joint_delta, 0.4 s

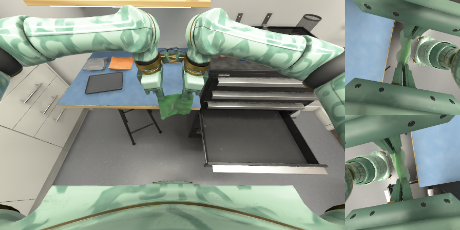R joints 95 26 -80 109 125 -109 27, 441 -41 976, 0 15 -99, 100 1 0, 4. L joints 104 27 -90 108 126 -98 21, 441 43 979, -1 -16 -99, -100 1 1, 5. Torso joints 282. Base. Head 0 58. Camera 159 2 1302, 53 0 -85, 0 -100 0

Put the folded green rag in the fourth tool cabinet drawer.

R498504502503499501498496 L501496499498500499502502 B492427500
